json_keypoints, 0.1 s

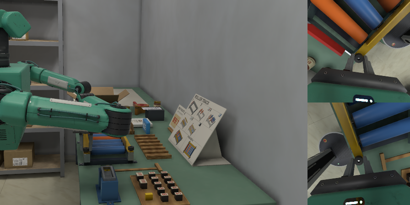R 383 85 83, 0 1 -100, 99 -15 0, 27. L 384 457 83, 1 0 -100, -86 -52 -1, 27. Base. Camera 310 -1538 600, 22 96 -19, 98 -22 3
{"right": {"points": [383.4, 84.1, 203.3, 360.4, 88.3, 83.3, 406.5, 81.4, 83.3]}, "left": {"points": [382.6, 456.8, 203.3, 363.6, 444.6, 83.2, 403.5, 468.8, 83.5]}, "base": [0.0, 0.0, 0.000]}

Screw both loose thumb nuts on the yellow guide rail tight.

{"right": {"points": [384.8, 84.2, 203.5, 376.1, 90.6, 83.6, 391.9, 78.4, 83.4]}, "left": {"points": [382.5, 456.3, 203.3, 372.8, 456.2, 83.3, 393.1, 457.0, 83.4]}, "base": [-0.1, -0.1, 0.000]}
